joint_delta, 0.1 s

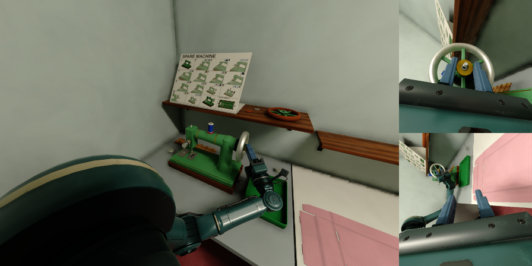R joints 45 69 -40 73 -38 78 -24, 502 -362 1031, 26 90 -35, 40 -44 -80, 39. L joints 23 6 -26 81 82 80 12, 559 291 1014, 48 78 41, 47 17 -87, 33. Torso joints 402. Base. Head 50 29. Camera 88 69 1356, 57 67 -48, 76 -65 0

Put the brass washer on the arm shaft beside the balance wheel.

R500500500501500500500500 L498501500503500500499510 B500500500 E499500
